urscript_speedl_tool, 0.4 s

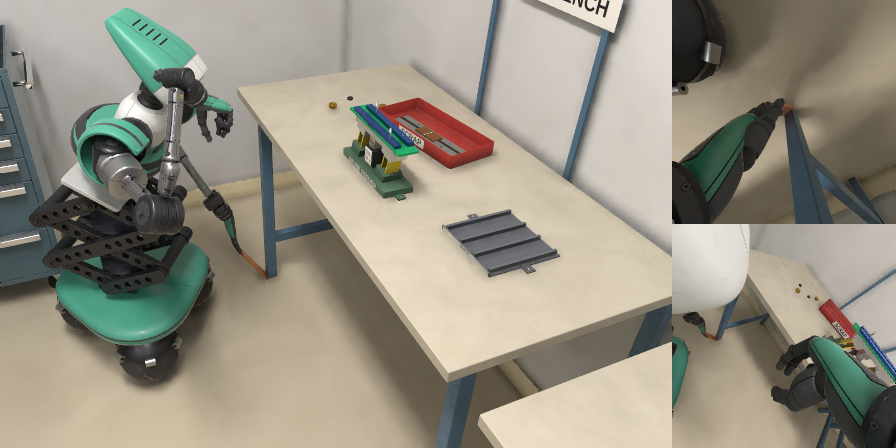R -305 788 1499, 1 100 0, 64 -1 77, 25, tips 15 27 125, 24 66 126, 6 66 126, -10 40 66, -21 39 60. L -307 1494 2037, 86 39 34, 36 -92 16, 29, tips 56 -104 74, 26 -144 97, 4 -152 103, -17 -145 97, -40 -123 85. Base. Camera 1750, 1 58 81, 100 -2 0

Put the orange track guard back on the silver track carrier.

speedl(in_tool([0.000, 0.000, 0.000, 0.00, 0.00, 0.00]), a=5) # right
rq_move(189) # right
set_thumb([0.000, 0.000, 0.000]) # right
set_index([0.000, 0.000, 0.000]) # right
set_middle([0.000, 0.000, 0.000]) # right
set_ring([0.000, 0.000, 0.000]) # right
set_little([0.000, 0.000, 0.000]) # right
speedl(in_tool([0.000, 0.022, 0.009, -0.04, 0.02, 0.00]), a=5) # left
rq_move(182) # left
set_thumb([0.000, 0.000, 0.000]) # left
set_index([0.000, 0.000, 0.000]) # left
set_middle([0.000, 0.000, 0.000]) # left
set_ring([0.000, 0.000, 0.000]) # left
set_little([0.000, 0.000, 0.000]) # left
set_base([0.000, 0.000, 0.000])
